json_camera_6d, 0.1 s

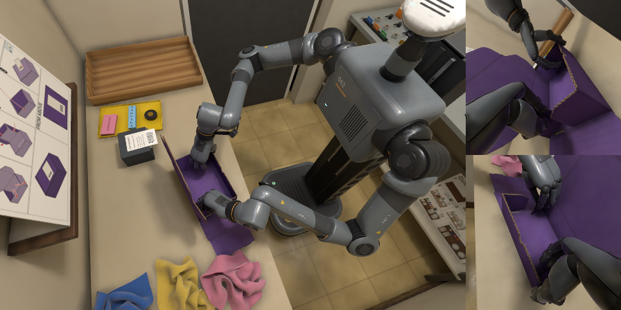R -94 12 909, 11 21 97, -52 84 -13, 50, tips 17 13 124, 27 80 125, 6 79 124, -15 79 121. L -85 185 818, -45 51 74, 67 74 -11, 0, tips 15 -41 122, 24 -53 125, 6 -54 124, -13 -55 122. Base. Camera 857, 4 -49 -87
{"right": {"position": [-0.094, 0.012, 0.909], "rotation": [0.847, 0.493, -0.200, -0.522, 0.844, -0.126], "gripper": 0.050, "thumb": [0.017, 0.013, 0.124], "index": [0.027, 0.080, 0.125], "middle": [0.006, 0.079, 0.124], "ring": [-0.015, 0.079, 0.121]}, "left": {"position": [-0.085, 0.185, 0.818], "rotation": [0.594, -0.446, 0.670, 0.670, 0.735, -0.105], "gripper": 0.000, "thumb": [0.015, -0.041, 0.122], "index": [0.024, -0.053, 0.125], "middle": [0.006, -0.054, 0.124], "ring": [-0.013, -0.055, 0.122]}, "base": [0.000, 0.000, 0.000]}

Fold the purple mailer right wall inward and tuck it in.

{"right": {"position": [-0.096, 0.012, 0.911], "rotation": [0.845, 0.495, -0.202, -0.524, 0.843, -0.124], "gripper": 0.050, "thumb": [0.016, 0.014, 0.124], "index": [0.026, 0.080, 0.124], "middle": [0.006, 0.079, 0.124], "ring": [-0.015, 0.077, 0.120]}, "left": {"position": [-0.085, 0.190, 0.828], "rotation": [0.598, -0.454, 0.660, 0.675, 0.729, -0.111], "gripper": 0.000, "thumb": [0.021, -0.067, 0.109], "index": [0.022, -0.032, 0.115], "middle": [0.006, -0.046, 0.120], "ring": [-0.013, -0.048, 0.119]}, "base": [0.000, 0.000, 0.000]}
